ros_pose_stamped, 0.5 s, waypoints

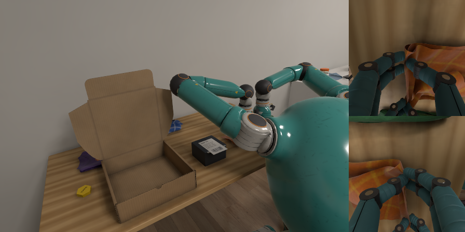R 340 -23 852, -3 0 -100, -98 -19 4, 0, tips 0 -6 145, 12 2 146, -12 4 147. L 320 87 852, -4 -1 -100, 98 17 -4, 0, tips 0 7 145, 12 -9 147, -12 -8 147. Base. Camera -398 628 1362, 89 -25 -39, -30 -95 -9
right_pose: {position: {x: 0.3396, y: -0.0231, z: 0.8524}, orientation: {x: 0.772, y: -0.636, z: -0.012, w: 0.013}}
right_gripper: {position: 0.0000}
right_thumb: {thumb_x: 0.0000, thumb_y: -0.0060, thumb_z: 0.1449}
right_index: {index_x: 0.0115, index_y: 0.0023, index_z: 0.1460}
right_middle: {middle_x: -0.0115, middle_y: 0.0036, middle_z: 0.1466}
left_pose: {position: {x: 0.3203, y: 0.0866, z: 0.8516}, orientation: {x: -0.642, y: -0.766, z: 0.016, w: 0.011}}
left_gripper: {position: 0.0000}
left_thumb: {thumb_x: 0.0000, thumb_y: 0.0074, thumb_z: 0.1446}
left_index: {index_x: 0.0115, index_y: -0.0089, index_z: 0.1472}
left_middle: {middle_x: -0.0115, middle_y: -0.0083, middle_z: 0.1467}
base: {forward: 0.0000, left: 0.0000, turn_left: 0.000}

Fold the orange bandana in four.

right_pose: {position: {x: 0.3238, y: -0.0289, z: 0.8337}, orientation: {x: 0.770, y: -0.637, z: -0.017, w: 0.025}}
right_gripper: {position: 0.0002}
right_thumb: {thumb_x: 0.0000, thumb_y: 0.0206, thumb_z: 0.1282}
right_index: {index_x: 0.0115, index_y: -0.0176, index_z: 0.1346}
right_middle: {middle_x: -0.0115, middle_y: -0.0191, middle_z: 0.1337}
left_pose: {position: {x: 0.3028, y: 0.0855, z: 0.8340}, orientation: {x: -0.644, y: -0.764, z: 0.023, w: 0.023}}
left_thumb: {thumb_x: 0.0000, thumb_y: -0.0196, thumb_z: 0.1286}
left_index: {index_x: 0.0115, index_y: 0.0134, index_z: 0.1354}
left_middle: {middle_x: -0.0115, middle_y: 0.0141, middle_z: 0.1355}
